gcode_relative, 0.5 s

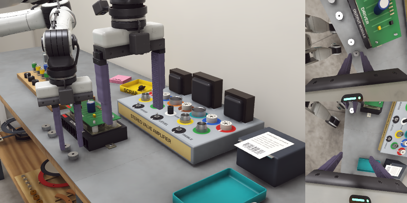R 527 -200 1017, 0 0 -100, 90 43 0, 108. L 379 -24 867, 0 0 -100, 98 17 0, 34. Camera 467 -850 1288, 14 92 -36, 99 -16 -3

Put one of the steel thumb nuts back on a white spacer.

T1 G91 G1 X0.0 Y0.1 Z0.0
T2 G91 G1 X1.1 Y-0.6 Z-25.6 A-0.4 B0.4 C0.1 S34.0
